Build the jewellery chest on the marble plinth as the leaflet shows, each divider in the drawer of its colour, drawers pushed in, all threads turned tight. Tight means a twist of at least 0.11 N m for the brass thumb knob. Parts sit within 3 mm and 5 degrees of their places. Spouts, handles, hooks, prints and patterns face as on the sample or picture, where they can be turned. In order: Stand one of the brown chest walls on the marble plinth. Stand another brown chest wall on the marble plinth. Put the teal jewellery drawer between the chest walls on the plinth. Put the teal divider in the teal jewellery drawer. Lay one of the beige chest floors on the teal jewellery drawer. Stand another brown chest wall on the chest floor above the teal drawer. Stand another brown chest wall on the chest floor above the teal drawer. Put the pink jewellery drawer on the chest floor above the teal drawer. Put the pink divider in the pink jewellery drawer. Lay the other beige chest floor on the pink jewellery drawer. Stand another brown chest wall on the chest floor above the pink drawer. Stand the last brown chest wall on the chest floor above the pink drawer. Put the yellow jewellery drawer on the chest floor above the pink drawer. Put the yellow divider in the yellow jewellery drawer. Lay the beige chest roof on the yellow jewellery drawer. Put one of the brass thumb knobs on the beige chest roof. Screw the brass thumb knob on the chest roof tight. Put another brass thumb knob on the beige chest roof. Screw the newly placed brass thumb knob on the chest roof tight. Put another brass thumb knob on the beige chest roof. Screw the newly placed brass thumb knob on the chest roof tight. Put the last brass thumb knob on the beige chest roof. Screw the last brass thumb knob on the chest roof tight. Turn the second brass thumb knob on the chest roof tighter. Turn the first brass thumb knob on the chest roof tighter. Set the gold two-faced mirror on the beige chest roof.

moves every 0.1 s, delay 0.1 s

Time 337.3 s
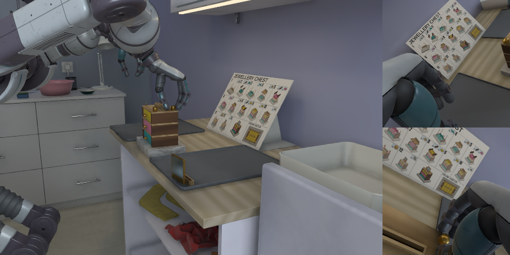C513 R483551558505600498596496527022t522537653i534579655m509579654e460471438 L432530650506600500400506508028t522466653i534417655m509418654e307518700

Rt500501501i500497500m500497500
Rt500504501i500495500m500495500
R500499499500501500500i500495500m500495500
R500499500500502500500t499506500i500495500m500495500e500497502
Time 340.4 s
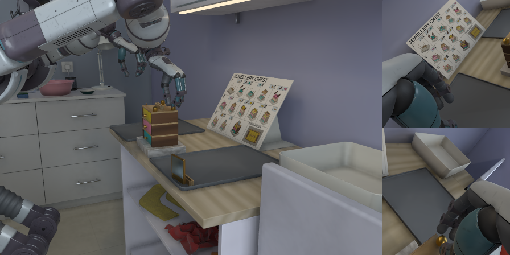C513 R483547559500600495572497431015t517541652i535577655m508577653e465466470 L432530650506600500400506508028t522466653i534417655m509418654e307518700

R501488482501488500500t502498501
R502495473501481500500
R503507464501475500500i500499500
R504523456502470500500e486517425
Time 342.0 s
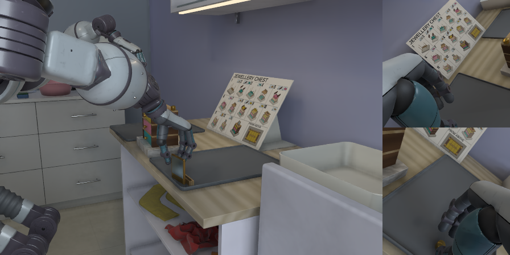C513 R488584506501600500584499554024t521535653i534580654m509580654e428499385 L432529650506600499401506508028t522466653i534417655m509418654e307518700

hold
R501499501
hold
hold
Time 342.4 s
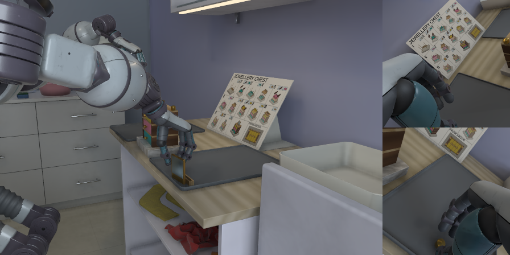C513 R488584505501600501584499554024t521535653i534580654m509580654e427500385 L432530650506600500401506508028t522466653i534417655m509418654e307518700

R500501500
hold
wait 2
R500501500
R501503500
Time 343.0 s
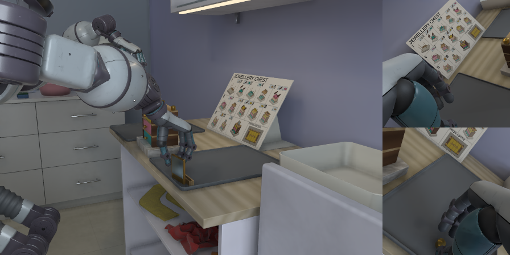C513 R488585505501600501584499554024t521535653i534580654m509580654e428500385 L432530650506600500400506508028t522466653i534417655m509418654e307518700

R501505499
R501506499500499499500
R500506499
R499506500
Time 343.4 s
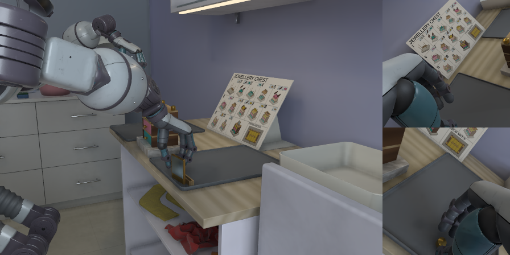C513 R488587505501600501583498555024t521535653i534580654m509580654e428500385 L432530650506600500400506508028t522466653i534417655m509418654e307518700

R500506500
R500506500e502498503
R500506500e502499501
R500504500
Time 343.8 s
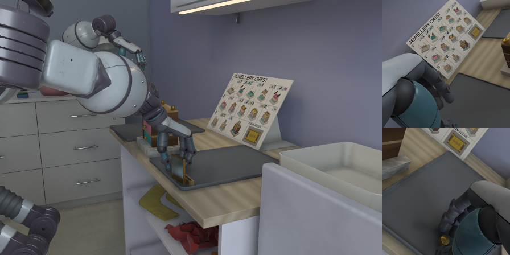C513 R488589505501600501583498555024t521535653i534580654m509580654e428501385 L432530650506600500400506508028t522466653i534417655m509418654e307518700

hold
hold
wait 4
R500499500
hold
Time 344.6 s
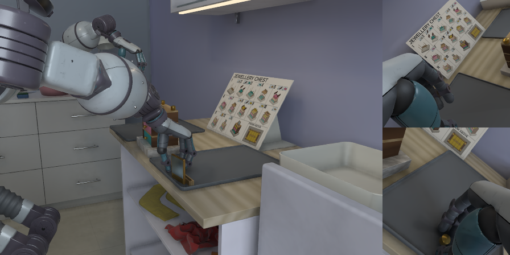C513 R488590505501600501583498555024t521535653i534580654m509580654e428501385 L432530650506600500400506508028t522466653i534417655m509418654e307518700

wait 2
Rt500501500i500498500m500498500
Rt500505500i500495500m500496500
Rt500508500m500496500
Rt500503500i500495500m500496500
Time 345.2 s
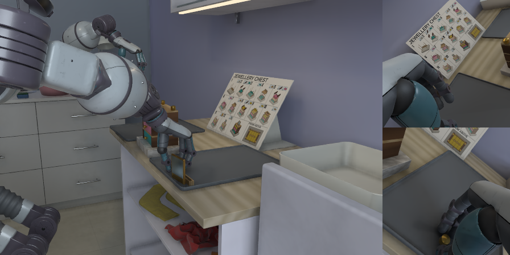C513 R488590505501600501583498555016t521540653i534576655m509577654e428501385 L432530650506600500400506508028t522466653i534417655m509418654e307518700

Rt500503500i500495500m500496500
Rt500503500m500496500
Rm500497500
Rt500505499i499497499m500498499
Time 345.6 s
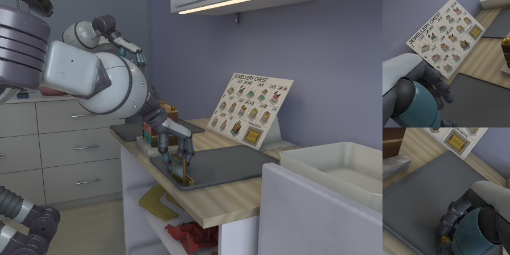C513 R488590505501600501583498555011t521542653i534572655m509573654e428501385 L432530650506600500400506508028t522466653i534417655m509418654e307518700

Rt501513495i498493497m500495497
Rt502518494i498491497m499492496
Rt502516494
Rt502516494m499492496
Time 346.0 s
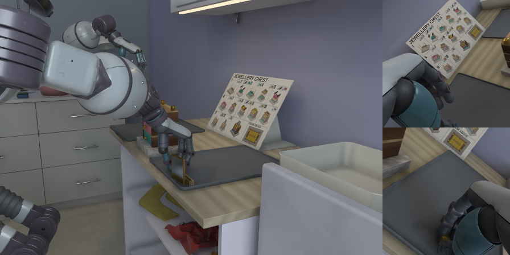C513 R488590505501600501583498555007t522545652i533571654m509573654e428501385 L432530650506600500400506508028t522466653i534417655m509418654e307518700

Ri498491496
hold
Rt501517494i498490496m500492496
R499497502501499500500t502518494m500491497
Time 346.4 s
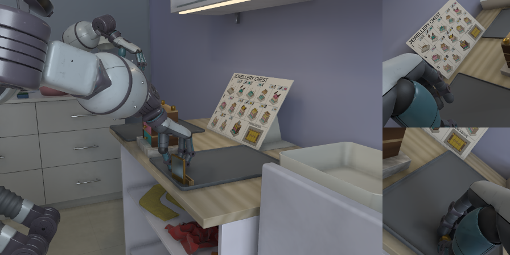C513 R488590505501600501583498555006t522545652i533571654m508572653e428501385 L432530650506600500400506508028t522466653i534417655m509418654e307518700

R498490506501494500500
R496480511500488500500m500491496
R494469516500482501500t501518494
R492459522500477501500e502487503
